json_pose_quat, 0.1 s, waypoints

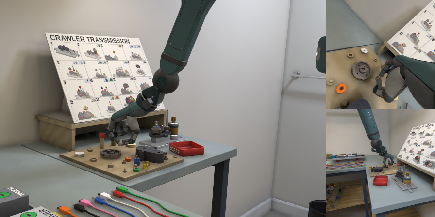R 667 67 32, 4 8 -100, 100 -2 4, 3, tips 18 33 106, 19 59 108, 6 43 65. Base. Camera 125 1036 336, 39 -91 -17, -92 -40 5
{"arm": {"position": [0.667, 0.067, 0.032], "rotation": [0.014, -0.713, -0.700, -0.041], "gripper": 0.003, "thumb": [0.018, 0.033, 0.106], "index": [0.019, 0.059, 0.108], "middle": [0.006, 0.043, 0.065]}, "base": [0.000, 0.000, 0.000]}

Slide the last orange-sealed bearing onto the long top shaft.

{"arm": {"position": [0.661, 0.038, 0.096], "rotation": [0.017, -0.717, -0.696, -0.040], "gripper": 0.000, "thumb": [0.018, 0.038, 0.104], "index": [0.020, 0.054, 0.106], "middle": [0.006, 0.044, 0.063]}, "base": [0.001, 0.000, -0.001]}
